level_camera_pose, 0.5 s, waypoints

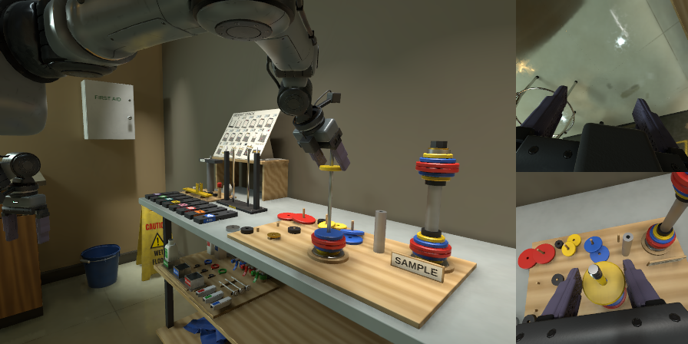R 187 56 701, 53 72 45, 65 0 -76, 57. L -657 287 780, 0 100 0, 99 0 -16, 94. Base. Camera 309, 0 12 99, 100 -1 0
R547514425553572545565500424057 L336572445500600500599500484094 B500500500

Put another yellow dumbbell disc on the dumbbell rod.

R547541425553572546565501424047
